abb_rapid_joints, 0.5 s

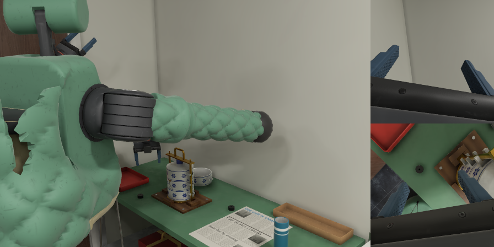R joints 74 24 -93 112 -122 78 54, 672 98 183, 26 14 -96, 59 -80 4, 86. L joints 25 29 16 134 57 -31 156, 655 376 732, 71 -36 60, -20 -93 -32, 110. Torso joints 836. Camera -752 -838 819, 85 45 -27, 45 -89 -3
T_ROB_R: MoveAbsJ [74.4,24.2,-93.0,111.9,-122.5,78.2,53.9], vmax, fine, tool0;
T_ROB_R: g_MoveTo 86.2;
T_ROB_L: MoveAbsJ [24.8,29.4,15.6,134.3,56.8,-30.7,156.3], vmax, fine, tool0;
T_ROB_L: g_MoveTo 110.0;
Set_torso [835.6];

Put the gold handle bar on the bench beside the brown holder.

T_ROB_R: MoveAbsJ [74.4,26.7,-90.5,116.8,-129.5,85.6,75.3], vmax, fine, tool0;
T_ROB_L: MoveAbsJ [24.7,29.4,15.6,134.2,56.8,-30.5,156.2], vmax, fine, tool0;
Set_torso [836.5];
